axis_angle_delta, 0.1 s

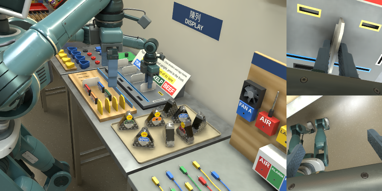R 324 -330 413, 0 0 -100, 0 -100 0, 110. L 609 233 54, 1 0 -100, 26 -96 0, 16. Base. Camera 229 -979 725, 25 83 -50, 97 -25 7

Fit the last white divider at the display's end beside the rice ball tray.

right position: 0.0 0.0 0.0
left position: 0.1 -0.1 0.1; rotation: 0.05 0.50 -0.86 0.2
base: 0.0 0.0 0.0
